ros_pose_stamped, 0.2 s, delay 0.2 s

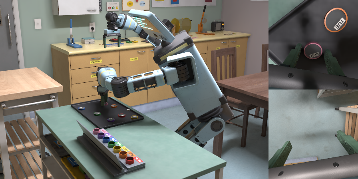R 524 -342 335, 1 0 -100, 76 65 1, 110. L 535 20 17, 0 0 -100, 17 98 0, 55. Base. Camera 223 1935 702, 6 -95 -29, -100 -6 0
right_pose: {position: {x: 0.5237, y: -0.3422, z: 0.3345}, orientation: {x: 0.421, y: 0.907, z: 0.003, w: 0.002}}
right_gripper: {position: 0.1100}
left_pose: {position: {x: 0.5346, y: 0.0198, z: 0.0169}, orientation: {x: 0.088, y: 0.996, z: 0.002, w: 0.002}}
left_gripper: {position: 0.0550}
base: {forward: 0.0000, left: 0.0000, turn_left: 0.000}

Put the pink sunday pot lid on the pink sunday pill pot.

left_pose: {position: {x: 0.5344, y: 0.0190, z: 0.0178}, orientation: {x: 0.088, y: 0.996, z: 0.002, w: 0.002}}
left_gripper: {position: 0.0360}
